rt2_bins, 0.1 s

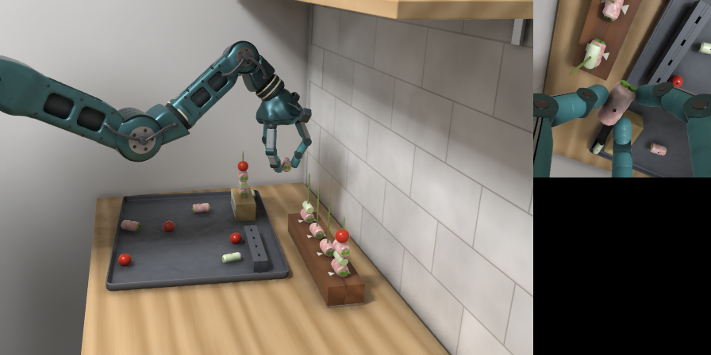R 669 145 189, 9 -3 -100, -98 15 -9, 29, tips 0 -24 152, 20 11 151, -19 11 152. Base. Camera 355 -980 587, 22 91 -35, 97 -24 1

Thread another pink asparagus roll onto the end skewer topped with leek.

0 135 129 129 129 128 134 231 128 128 128 128 128 128 128 128 128 128 128 128
